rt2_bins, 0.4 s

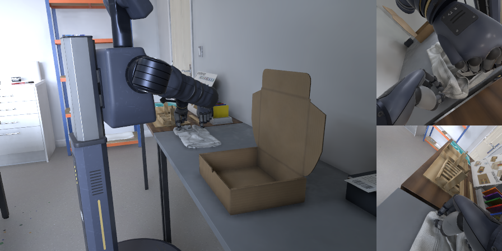R 407 304 15, -2 -8 -100, 28 96 -8, 0, tips 15 40 123, 17 56 124, 7 45 63, -10 43 56, -22 42 51. L 537 270 14, -1 -5 -100, 28 96 -6, 0, tips 18 -40 123, 21 -56 124, 7 -45 63, -10 -43 56, -22 -42 51. Base. Camera -264 -1088 433, 45 86 -25, 88 -47 -4

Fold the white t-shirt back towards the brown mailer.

0 127 126 137 132 126 128 255 128 128 128 128 128 128 128 128 128 128 128 128 128 128 128 128 127 137 131 128 128 255 128 128 128 128 128 128 128 128 128 128 128 128 128 128 128 128 128 128
